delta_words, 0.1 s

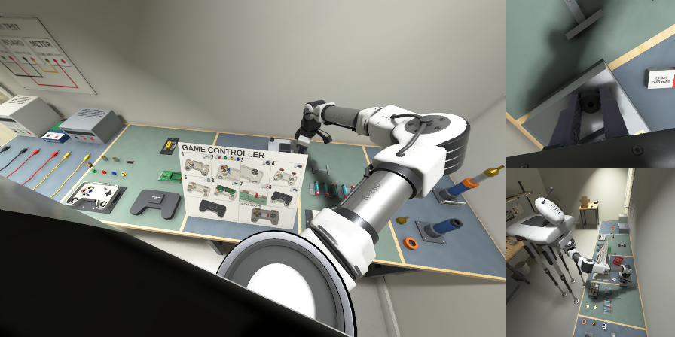R 223 587 528, 0 100 0, -46 0 -89, 23. Base. Head 21 54. Camera 659, 0 80 59, 100 0 0

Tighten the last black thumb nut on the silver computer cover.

R left 1 down 1 tipnear 1 cw 24 open 10 B500500500
